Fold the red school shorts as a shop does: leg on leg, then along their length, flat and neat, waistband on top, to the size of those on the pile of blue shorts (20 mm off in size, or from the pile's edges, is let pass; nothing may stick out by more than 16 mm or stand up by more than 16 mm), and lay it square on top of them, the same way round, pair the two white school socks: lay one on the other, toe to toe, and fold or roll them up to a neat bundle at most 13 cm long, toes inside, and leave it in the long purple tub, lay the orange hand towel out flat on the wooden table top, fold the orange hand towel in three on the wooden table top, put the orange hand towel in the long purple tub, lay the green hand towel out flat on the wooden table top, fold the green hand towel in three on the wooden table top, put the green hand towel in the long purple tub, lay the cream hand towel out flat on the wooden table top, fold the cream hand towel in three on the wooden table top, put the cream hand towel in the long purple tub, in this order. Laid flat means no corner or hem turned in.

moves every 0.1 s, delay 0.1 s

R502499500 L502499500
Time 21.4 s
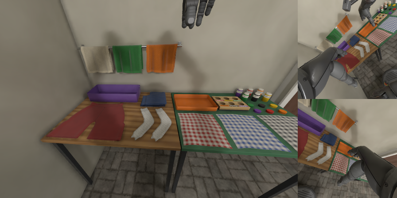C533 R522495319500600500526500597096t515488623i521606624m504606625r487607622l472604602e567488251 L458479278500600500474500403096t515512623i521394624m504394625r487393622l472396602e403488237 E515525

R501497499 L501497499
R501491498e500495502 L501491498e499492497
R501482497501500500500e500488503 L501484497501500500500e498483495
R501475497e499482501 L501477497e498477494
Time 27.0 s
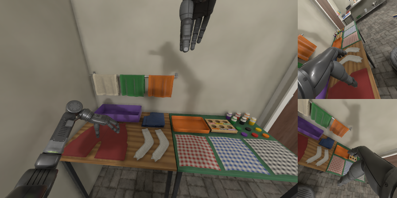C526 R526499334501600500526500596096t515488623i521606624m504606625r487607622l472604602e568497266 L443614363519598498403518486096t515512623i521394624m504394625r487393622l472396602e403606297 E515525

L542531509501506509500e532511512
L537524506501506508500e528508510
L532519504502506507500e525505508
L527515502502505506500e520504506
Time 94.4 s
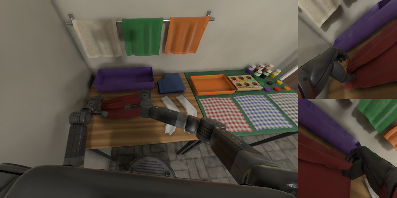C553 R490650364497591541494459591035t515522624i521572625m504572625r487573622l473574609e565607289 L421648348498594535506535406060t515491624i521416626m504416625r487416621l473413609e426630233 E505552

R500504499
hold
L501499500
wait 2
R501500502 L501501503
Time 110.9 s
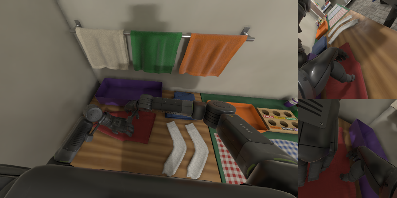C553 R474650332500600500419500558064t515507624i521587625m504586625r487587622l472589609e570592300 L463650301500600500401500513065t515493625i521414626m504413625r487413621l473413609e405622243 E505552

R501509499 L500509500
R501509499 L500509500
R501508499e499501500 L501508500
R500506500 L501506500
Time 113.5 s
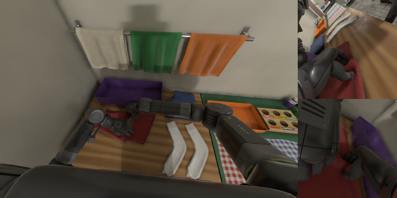C553 R473655332500600500419500558035t516519625i521569626m504569626r487565622l473573610e569594299 L463655301500600500401500513037t515482625i521430625m504430625r487435621l472436609e405622242 E505552

Rt499507500i500494500m500495500r500495500l500496500 Lt500493500i500504500m500505500r500505500l500505500
Rt499507500i500493500m500495500r500495500l500495500 Lt500493499i500504500m500506499r500505500l500505500
Rt499508499i500493499m500494499r500494500l500495500 Lt500492499i500504500m500506499r500505500l500505500
Rt499509499i500492499m500495500r500494500l500494500 Lt500492500i500505500m500505500r500505500l500505500
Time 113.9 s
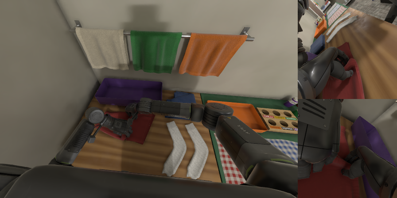C553 R473655332500600500419500558022t517525625i521561626m504561625r487558622l472567610e569594299 L463655301500600500401500513024t514475624i520435625m504437625r487442622l472443609e405622242 E505552

Rt498508499i500493499m500495500r500494500l500494500 Lm500505500r500505500l500505500
Rt498507499i500494500m500495500r500494500l500494500 Lt501494500i501505500m500505500r500505500l500506500
Rt498502499i500494500m500495500r500494500l500494500 Lt501492499i501505500m501505500r500506500
Ri500494499m500495500r500494499l500494500 Lt501491499i500506500m501505500r500506500
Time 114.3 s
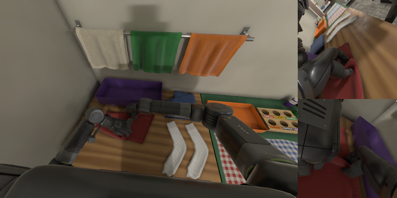C553 R473655332500600500419500558012t517528625i521556626m504556625r487551622l472559610e569594299 L463655301500600500401500513015t514471625i521439626m504442625r487447622l472450610e405622242 E505552

Ri500493499m500495500l500494500 Li500506500m500505500r501506499
Ri500493499m500494500l500494500 Lt501497499i500507499m500506499
Rm500494500l501494500 Li500508499m500506499
Rt498505499i500497499m500499499 Li500503499m500506499
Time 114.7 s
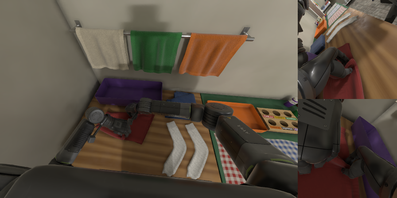C553 R473655332500600500419500558010t517526625i521551626m504550626r487547621l472552610e569594299 L463655301500600500401500513010t515470625i521443626m504446626r487451622l472451609e405622242 E505552

Rt499519495i499491496m500497497 Lm500506499
Rt501532489i498484493m501493495 Lm500506499
Rt503538484i498480490m501490495 Lt501484496i499510497m501504498
Lt503471490i499517494m501507496
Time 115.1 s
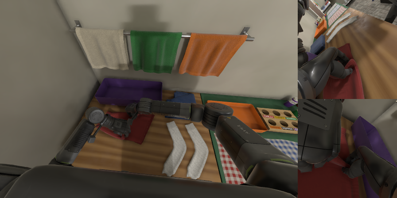C553 R473655332500600500419500558005t517531624i522550626m504550625r487547621l473549610e569594299 L463655301500600501401500513008t515470625i521444626m504449626r488451622l472451609e405622242 E505552

Rt502536484i496479490 Lt505461483i498522491m501509494
Rm500490495 Lm501510494
Rt503536484i497478489m501489495 L500502499t504464483i497520491m501511494
Rt503537483i497478489 Lt504464483
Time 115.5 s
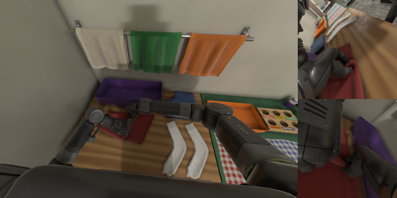C553 R473655332500600500419500558004t517531624i522550626m503549625r487547621l473549610e569594299 L463655301500600501401500513003t515466624i523447626m504448626r487451622l472451609e405622242 E505552

Rm502489495 Li496521490m501512494
Lm501512494
Lt504463482
hold
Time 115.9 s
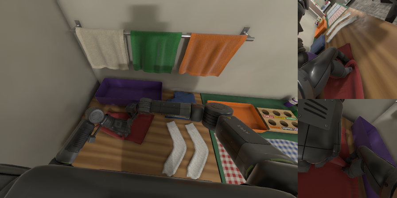C553 R473655332500600500419500558004t518531624i521550626m508549625r487547621l473549610e569594299 L463655301500600501401500513003t516466625i523447626m505448626r487451622l472451609e405622242 E505552

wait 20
R502500501 L500500499
R503497501 L500497499
R503494501 L500495499
R503491501 L500492498
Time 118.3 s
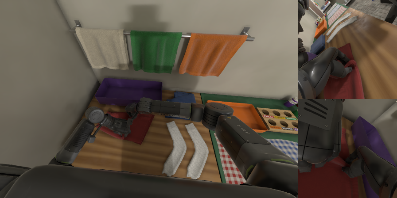C553 R473655331500600500419500558004t518531624i521550626m508549626r487547621l473549610e569594299 L463654301500600500401500513003t515466624i523448626m505448626r487451622l472451609e405622242 E505552

R503489501501500501500 L501490498m500513494
R503488501 L502488499e502500502
R504487502501500501500 L502488499499500499500e503501502
R503485501501500501500 L502486499i496521490
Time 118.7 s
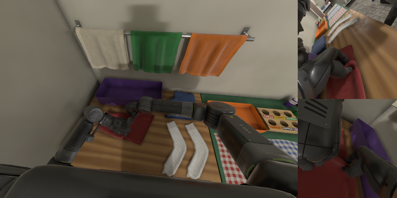C553 R474651331499600500419499558004t518531624i521550626m508549626r487547621l473549610e571593300 L464651301500600500401500513002t515466624i523448626m502449626r487451622l472451609e405622243 E505552

R504485501501500501500 L503486499500500499500
R504483501502500502500 L503484499500500499500
R505483501 L503484499t505462482
R506483501501500502500 L504484499499500499500m504513494
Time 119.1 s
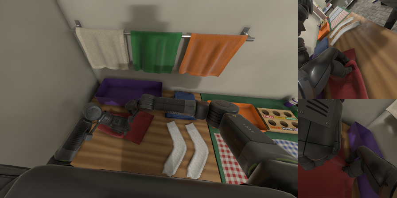C553 R475645331497600502419496558004t518531624i521550626m508549626r487547621l473549610e574590300 L465645301502600500401502513002t515466624i522448626m501449626r487451622l472451609e405622245 E505552

R506483502502500502500 L505484500500500498500
R506483502502500503500 L505484500500499498500i497522490
R507483502502500503500 L506484499499499498500
R508483501502500503500 L507484500499499498500
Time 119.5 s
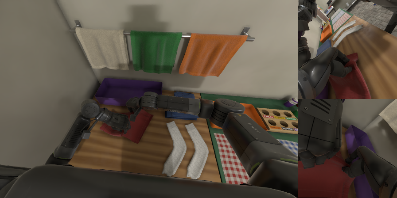C553 R476639332494600504419493558004t518531624i521550626m508549626r487547621l473549610e577589300 L466639301505600500401505513002t515466625i521448626m502449627r487451622l472451609e406622248 E505552

R509483502503500503500 L508484500499499497500m503514493e498498509
R509484503503499504500 L508485500500499497500t505461482e492494509
R509485502503499504500 L507486501500499497500e494495508
R509486502503499503500 L507487500499499497500t505461481i498523489
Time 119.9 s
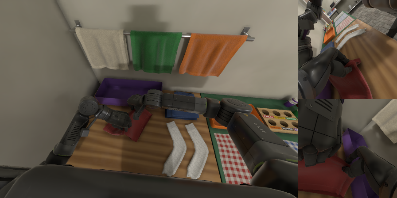C553 R479633332490599507419488557004t518531624i521550626m508549626r487547621l473549610e581587299 L469633301508600499401508512002t515466625i521448626m501449627r487451622l472451609e405621251 E505552

R509487502503500503500 L508488500499499497500
R508488502502500503500 L508489500500499498500
R507490502502500503500 L506490500500499498500
R506491502502499503500 L505492500500499498500
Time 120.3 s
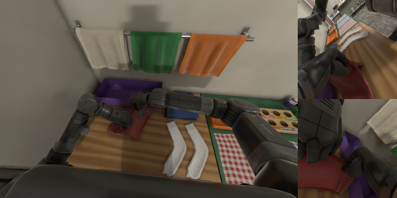C553 R481629333485598510419482556004t518531624i521550626m508549626r487547621l473549610e586587298 L472629302512599499401512510002t515466625i521448626m501449627r487451622l472451609e405621254 E505552

R504494502 L503495500
hold
hold
hold
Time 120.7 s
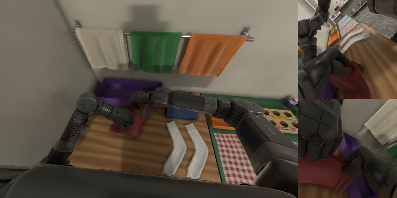C553 R482627333483598511419479555004t518531624i521550626m508549626r487547621l473549610e588586297 L473627302514599499401514510002t515466625i521448626m501449627r487451622l472451609e406621255 E505552

L501499499
hold
R502496501 L501497499
R503493501501500501500e504495501 L502494499500499499500
R504490501502500502500e506495500 L503491499500499498500
R505488500502500503500e508495499 L504489499499499498500
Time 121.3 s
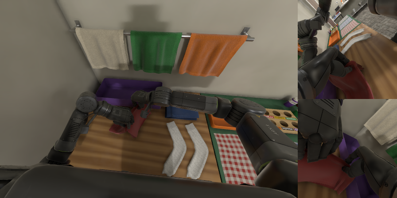C553 R483625333482598512419478555004t518531624i521550626m508549626r487547621l473549610e588585298 L473625302515599499402515509002t515466625i521448626m501449627r487451622l472451609e406621255 E505552

R506486500502500503500e509496498 L504487499499499498500
R507485501503499503500 L506486499500499497500
R507484501503499503500 L507485499500499497500
R509483502503499504500 L509485499500498497500
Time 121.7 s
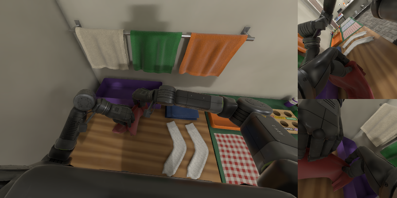C553 R485620333477596515420473553004t518531624i521550626m508550626r487547621l473549610e592583296 L476619302519598499402519508002t515466625i521448626m501449627r487451622l472451609e407621258 E505552

R511483502503499504500 L510484499500498497500
R512484502503499504500 L511484499499498497500
R513483502503499504500 L513484500499499497500
R515483502503499504500 L514485500500498497500
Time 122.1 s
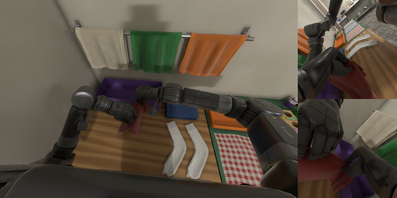C553 R488614333472595518421467551004t518531624i521550626m508550626r487547621l473549610e596582295 L479614302522597499403522505002t514466625i521448626m501449627r487451622l472451609e409622261 E505552

R516484502503498505500 L516485500500498497500
R516486502503498505500 L516486499500498497500e515503509
R518487503503499504500 L518487500500498497500
R520487503503499504500 L521488500500498496500
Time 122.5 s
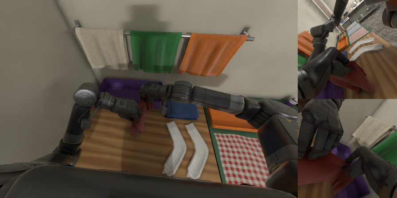C553 R495608334466592521422460548004t518532624i521551626m508550626r487547621l473549610e605578290 L486608303527596499404527503002t514466625i521448626m501449627r487451622l472451609e416623267 E505552

R523488503503498505500 L523489500500498496500
R525489503503498505500 L526489500500497497500
R528489503503498504500 L529490500500497497500
R529490503503497504500 L530491501500498497500
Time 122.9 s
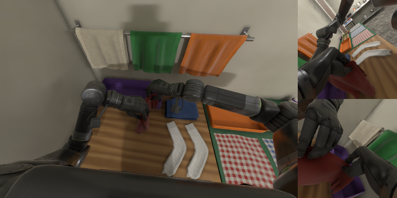C553 R504604335459589523423453544004t518532624i521551626m508550626r487547621l473549610e614574284 L497604304531595500405531499002t514466625i521448626m501449627r487451622l472451609e423623271 E505552

R529491504503497504500e522473484 L530492501500498497500e526502510
R527492505503498504500 L529492502500497498500e523500511
R525494505502498503500 L528494502e513496514
R523495506502498502500 L525496503500498499500e507494514
